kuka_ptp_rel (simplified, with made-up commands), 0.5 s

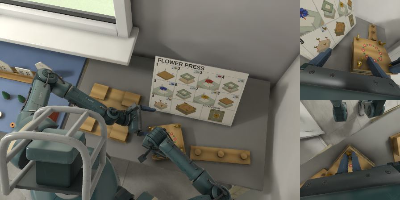R joints 55 32 -79 118 60 -96 76, 334 -82 63, -1 -1 -100, -11 99 0, 12. L joints 60 41 -104 111 -14 -27 -98, 443 9 61, 56 -68 -48, -76 -65 2, 110. Torso joints 391. Base. Camera 24 -275 1358, 35 25 -90, 59 -81 0

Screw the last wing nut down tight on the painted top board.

R: PTP_REL {A1 -8.34, A2 -2.08, A3 8.95, A4 -0.05, A5 -5.07, A6 -6.67, A7 53.29}
R: GRIP(9.0)
L: PTP_REL {A1 -0.05, A2 -0.03, A3 0.01, A4 -0.04, A5 -0.05, A6 -0.01, A7 0.01}
